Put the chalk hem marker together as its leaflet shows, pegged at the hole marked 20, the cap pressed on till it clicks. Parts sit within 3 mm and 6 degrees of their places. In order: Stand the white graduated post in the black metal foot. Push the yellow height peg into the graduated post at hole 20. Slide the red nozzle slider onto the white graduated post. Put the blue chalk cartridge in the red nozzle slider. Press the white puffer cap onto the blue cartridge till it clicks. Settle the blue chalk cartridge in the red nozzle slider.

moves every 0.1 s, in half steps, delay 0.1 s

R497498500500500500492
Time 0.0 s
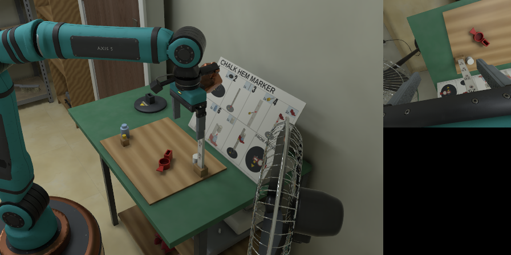C535 R499644453500600500445500584110

R501492508
R506482519500500500479
R511468535500498500500
R516454549500498500485
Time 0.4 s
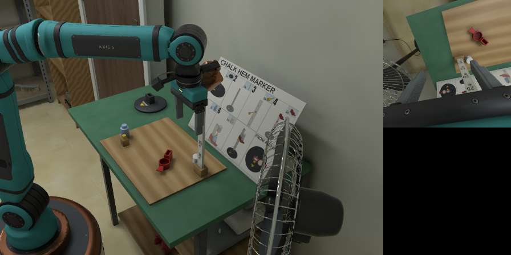C535 R501641456500600500445500583087

R521448557500498500500
R524444562501498498491
R522450555
R519458548500498500497
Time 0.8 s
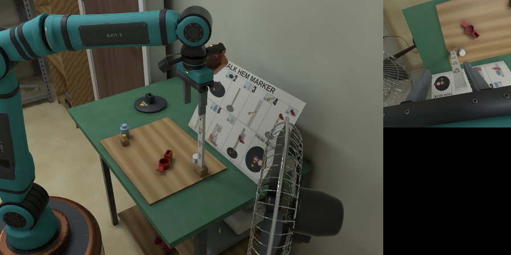C535 R505632466500600500444500583063

R511468535
R508476526
R502484514
hold
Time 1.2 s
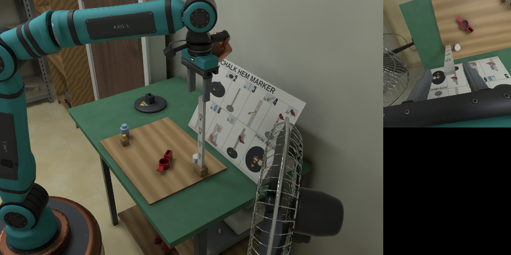C535 R507628472500600500443500582060

R498496503
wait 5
R494496501
R494494501
hold
hold
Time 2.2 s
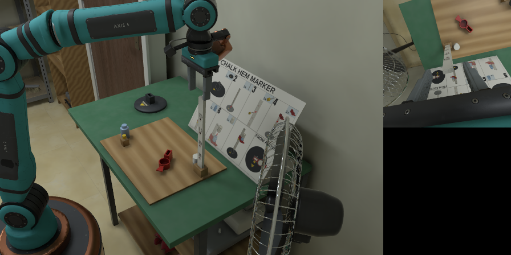C535 R507627472500600500443500582060

hold
R505514506
R513534512501498498500
R515554511
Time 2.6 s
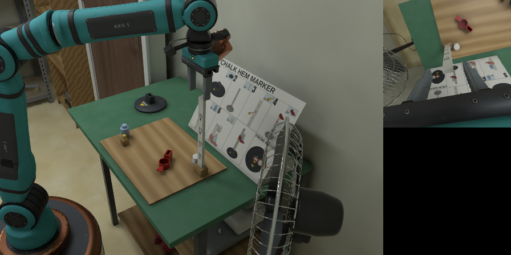C535 R508630473500600500443500582060

R505558506
R499550502
R497536500
R497520500
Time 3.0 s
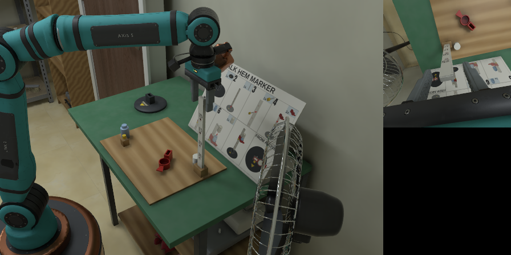C535 R509640473500600500443500582060

hold
hold
hold
R497496500500500500460
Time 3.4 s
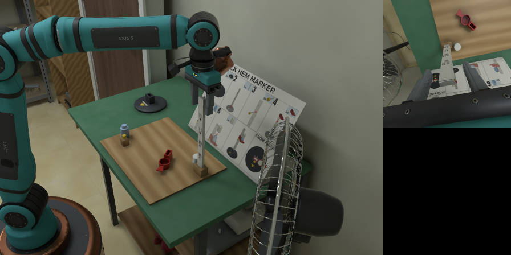C535 R509641473500600500443500582060

R497496500500500500460
R497498500500500500460
R497498500500500500474
hold
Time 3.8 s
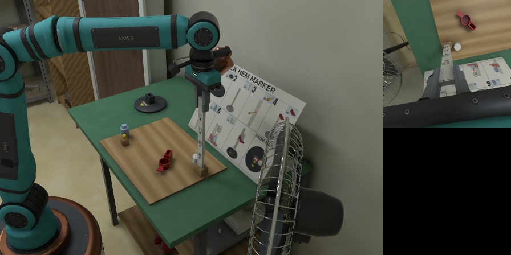C535 R509641473500600500443500582023

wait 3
R497480500
R497462500
R497442500
R496430502
R492416511
